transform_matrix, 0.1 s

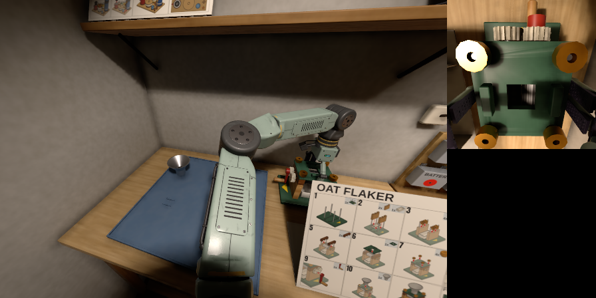R 706 -362 120, 0 0 -100, 98 -20 0, 120. Base. Camera 245 1 549, 83 1 -56, 1 -100 0
matrix: 0.196 0.981 -0.004 0.706 0.981 -0.196 -0.001 -0.362 -0.002 -0.004 -1.000 0.120; gripper: 0.120
base: 0.000 0.000 0.000

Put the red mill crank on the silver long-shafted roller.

matrix: 0.196 0.981 -0.004 0.706 0.981 -0.196 -0.002 -0.362 -0.003 -0.004 -1.000 0.120; gripper: 0.100
base: 0.000 0.000 -0.001
